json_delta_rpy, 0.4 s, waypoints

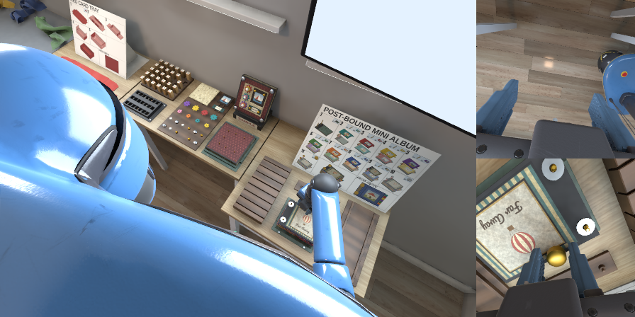R 436 -44 72, 0 0 -100, 35 94 0, 34. L 258 698 200, 0 0 -100, 0 -100 0, 94. Base. Camera 84 35 938, 40 25 -88, 54 -84 0

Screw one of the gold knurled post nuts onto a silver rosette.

{"right": {"position": {"x": 0.3, "y": -0.2, "z": -0.1}, "rotation": {"roll": 0.1, "pitch": -0.1, "yaw": 0.0}, "grip": 0.00}, "left": {"position": {"x": 0.3, "y": 0.0, "z": -0.1}}, "base": {"forward": 0.1, "left": 0.0, "turn_left": 0.0}}
